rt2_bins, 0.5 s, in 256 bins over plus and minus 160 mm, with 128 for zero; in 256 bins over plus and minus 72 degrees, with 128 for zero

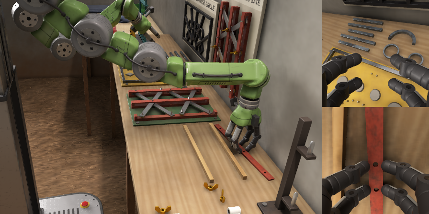R 648 -355 865, 0 0 -100, 100 8 0, 14, tips 18 -14 147, 18 16 147, -18 15 147, -18 -14 147. L 531 361 1041, 62 45 -64, 32 -89 -31, 36, tips 18 26 147, 18 -26 147, -18 -26 147, -18 26 146. Base. Camera 131 -1098 1447, 27 84 -46, 96 -28 5

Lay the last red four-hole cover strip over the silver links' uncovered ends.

0 128 128 131 128 128 128 255 128 134 126 128 119 124 128 119 124 128 137 123 128 128 128 128 128 128 182 128 128 128 128 128 128 128 128 128 128 128 128 128 128 128
